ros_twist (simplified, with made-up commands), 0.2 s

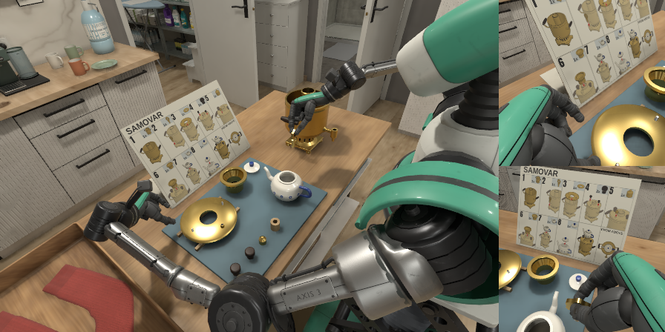R 434 -131 215, 3 55 -83, 100 -5 0, 0, tips 15 39 124, 16 55 125, 6 45 63, -10 42 56, -22 41 51. L 599 277 119, -25 -49 -83, -89 45 0, 32, tips 15 -15 124, 15 -79 125, 6 -44 74, -10 -40 66, -21 -39 60. Base. Camera 95 520 699, 48 -59 -65, -80 -59 -6

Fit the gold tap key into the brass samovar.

right_twist: {linear: {x: -0.044, y: -0.227, z: 0.039}, angular: {x: 0.00, y: 0.00, z: 0.00}}
right_gripper: {position: 0.000}
right_thumb: {thumb_x: 0.000, thumb_y: 0.000, thumb_z: 0.000}
right_index: {index_x: 0.000, index_y: 0.000, index_z: 0.000}
right_middle: {middle_x: 0.000, middle_y: 0.000, middle_z: 0.000}
right_ring: {ring_x: 0.000, ring_y: 0.000, ring_z: 0.000}
right_little: {little_x: 0.000, little_y: 0.000, little_z: 0.000}
left_twist: {linear: {x: 0.000, y: 0.000, z: 0.000}, angular: {x: 0.00, y: 0.00, z: 0.00}}
left_gripper: {position: 0.032}
left_thumb: {thumb_x: 0.000, thumb_y: 0.000, thumb_z: 0.000}
left_index: {index_x: 0.000, index_y: 0.000, index_z: 0.000}
left_middle: {middle_x: 0.000, middle_y: 0.000, middle_z: 0.000}
left_ring: {ring_x: 0.000, ring_y: 0.000, ring_z: 0.000}
left_little: {little_x: 0.000, little_y: 0.000, little_z: 0.000}
cmd_vel: {linear: {x: 0.000, y: 0.000}, angular: {z: 0.00}}
